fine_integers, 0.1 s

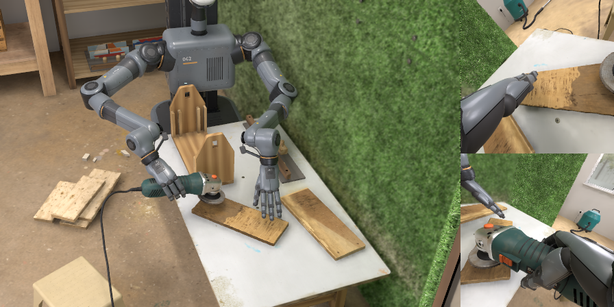R 687 -215 420, 2 33 -94, 95 27 11, 39, tips 24 13 126, 26 77 125, 6 60 124, -14 59 121. L 729 88 368, -23 1 -97, -97 10 23, 27, tips 58 -103 74, 33 -142 96, 6 -150 106, -22 -144 97. Base. Camera 2218 -427 1711, -78 20 -59, 24 97 1
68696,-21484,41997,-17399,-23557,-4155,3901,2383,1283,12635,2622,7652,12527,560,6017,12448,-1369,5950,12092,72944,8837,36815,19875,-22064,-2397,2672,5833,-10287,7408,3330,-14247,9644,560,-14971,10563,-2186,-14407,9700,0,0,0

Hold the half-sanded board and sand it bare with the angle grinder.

68635,-21498,42618,-17369,-23461,-4310,2416,2883,3683,12435,2429,5120,11867,560,4999,11965,-1355,5967,12099,72893,8850,36969,19887,-22079,-2367,2662,5840,-10363,7444,3355,-14261,9598,560,-15278,10171,-2196,-14408,9697,4,0,-1
